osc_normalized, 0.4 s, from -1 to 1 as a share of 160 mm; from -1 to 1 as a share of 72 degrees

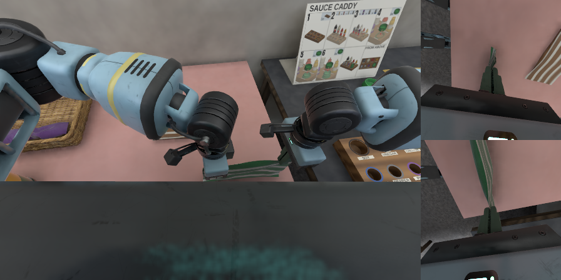R 334 -203 927, -2 0 -100, 99 14 -2, 2. L 310 -4 927, -1 0 -100, 99 15 -1, 2. Base. Head 0 60. Camera 151 0 1353, 50 0 -87, 0 -100 0

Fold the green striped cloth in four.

[0.170, 0.031, -0.150, -0.007, 0.047, 0.005, 0.93, 0.163, 0.023, -0.150, -0.003, 0.044, -0.001, 0.94, 0.000, 0.000, 0.000, 0.000, 0.000]
